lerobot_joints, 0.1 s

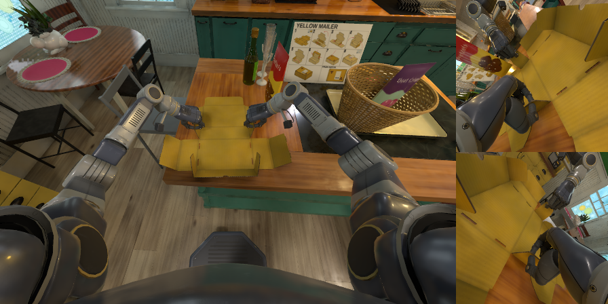R joints 29 63 -71 53 95 -68 -85, 606 -108 59, 21 5 -98, -4 100 5, 0, tips 18 37 106, 19 51 108, 7 45 62, -10 43 56, -22 42 51. L joints 32 58 -61 57 85 -74 -83, 598 149 58, 20 -6 -98, -1 100 -6, 0, tips 18 -37 106, 19 -51 107, 7 -45 63, -10 -43 56, -22 -41 51. Torso joints 638. Base. Head 0 57. Camera 105 9 626, 54 -1 -84, 0 -100 1
{"right_j1.pos": 29.3, "right_j2.pos": 63.4, "right_j3.pos": -70.8, "right_j4.pos": 53.1, "right_j5.pos": 95.1, "right_j6.pos": -67.8, "right_j7.pos": -84.6, "right_grip.pos": 0, "right_thumb_x.pos": 17.9, "right_thumb_y.pos": 37.2, "right_thumb_z.pos": 106.3, "right_index_x.pos": 19.2, "right_index_y.pos": 51.0, "right_index_z.pos": 108.1, "right_middle_x.pos": 6.7, "right_middle_y.pos": 45.2, "right_middle_z.pos": 62.2, "right_ring_x.pos": -10.1, "right_ring_y.pos": 43.4, "right_ring_z.pos": 55.8, "right_little_x.pos": -22.0, "right_little_y.pos": 42.1, "right_little_z.pos": 51.0, "left_j1.pos": 32.3, "left_j2.pos": 57.7, "left_j3.pos": -60.8, "left_j4.pos": 56.9, "left_j5.pos": 84.7, "left_j6.pos": -73.5, "left_j7.pos": -83.1, "left_grip.pos": 0, "left_thumb_x.pos": 17.8, "left_thumb_y.pos": -37.2, "left_thumb_z.pos": 105.5, "left_index_x.pos": 19.2, "left_index_y.pos": -51.4, "left_index_z.pos": 107.5, "left_middle_x.pos": 6.6, "left_middle_y.pos": -45.4, "left_middle_z.pos": 62.6, "left_ring_x.pos": -10.0, "left_ring_y.pos": -43.0, "left_ring_z.pos": 55.7, "left_little_x.pos": -21.9, "left_little_y.pos": -41.4, "left_little_z.pos": 50.7, "t1.pos": 638.5, "forward.pos": 0.0, "left.pos": 0.0, "turn_left.pos": 0.0, "pan.pos": -0.2, "tilt.pos": 57.1}

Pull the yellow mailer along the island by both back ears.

{"right_j1.pos": 29.2, "right_j2.pos": 63.5, "right_j3.pos": -70.8, "right_j4.pos": 53.2, "right_j5.pos": 94.9, "right_j6.pos": -67.7, "right_j7.pos": -84.3, "right_grip.pos": 0, "right_thumb_x.pos": 19.8, "right_thumb_y.pos": 54.2, "right_thumb_z.pos": 95.3, "right_index_x.pos": 23.2, "right_index_y.pos": 34.0, "right_index_z.pos": 95.1, "right_middle_x.pos": 6.7, "right_middle_y.pos": 45.2, "right_middle_z.pos": 62.1, "right_ring_x.pos": -10.2, "right_ring_y.pos": 43.7, "right_ring_z.pos": 55.6, "right_little_x.pos": -21.5, "right_little_y.pos": 41.6, "right_little_z.pos": 51.3, "left_j1.pos": 32.4, "left_j2.pos": 57.8, "left_j3.pos": -60.8, "left_j4.pos": 56.9, "left_j5.pos": 84.5, "left_j6.pos": -73.6, "left_j7.pos": -83.1, "left_grip.pos": 0, "left_thumb_x.pos": 19.6, "left_thumb_y.pos": -52.7, "left_thumb_z.pos": 95.9, "left_index_x.pos": 23.1, "left_index_y.pos": -35.8, "left_index_z.pos": 95.8, "left_middle_x.pos": 6.6, "left_middle_y.pos": -44.7, "left_middle_z.pos": 63.4, "left_ring_x.pos": -10.3, "left_ring_y.pos": -42.4, "left_ring_z.pos": 55.8, "left_little_x.pos": -21.4, "left_little_y.pos": -40.9, "left_little_z.pos": 51.1, "t1.pos": 638.5, "forward.pos": -0.1, "left.pos": -1.3, "turn_left.pos": -0.1, "pan.pos": -0.2, "tilt.pos": 57.0}
